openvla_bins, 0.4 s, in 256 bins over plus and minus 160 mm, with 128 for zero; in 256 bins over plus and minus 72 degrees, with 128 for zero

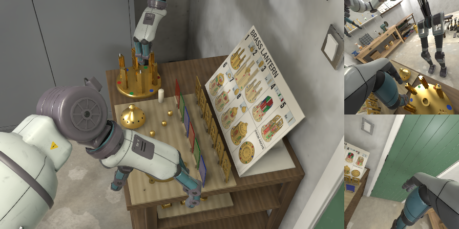R -35 141 778, -2 66 75, 99 11 -7, 119, tips 21 -14 152, 30 130 154, 6 130 155. L -95 -207 1426, -3 66 75, 27 -71 65, 21, tips 22 -29 153, 23 -87 155, 9 -54 93. Base. Camera 1109, 2 -66 -75

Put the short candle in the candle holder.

128 128 128 128 128 128 255 128 128 128 128 128 128 128 128 128 139 138 119 130 86 79 43 128 128 128 128 128 128 128 128 128 128 128 128
